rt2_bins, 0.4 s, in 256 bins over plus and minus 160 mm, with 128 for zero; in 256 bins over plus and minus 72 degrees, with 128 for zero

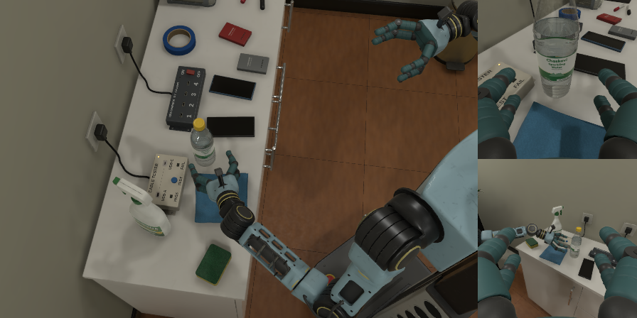R 388 -83 416, 19 98 -10, 98 -19 6, 95, tips 19 -55 131, 19 56 132, -19 56 132, -19 -56 132. L 531 345 97, 90 -24 -37, -25 -97 0, 93, tips 19 54 131, 19 -55 131, -19 -55 131, -19 55 131. Camera 22 589 1314, 36 -23 -90, -58 -81 -2

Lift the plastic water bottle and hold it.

0 137 146 118 112 149 122 115 128 142 128 128 115 128 128 115 128 128 141 128 169 118 118 128 128 128 76 128 121 128 128 133 128 128 133 128 128 123 128
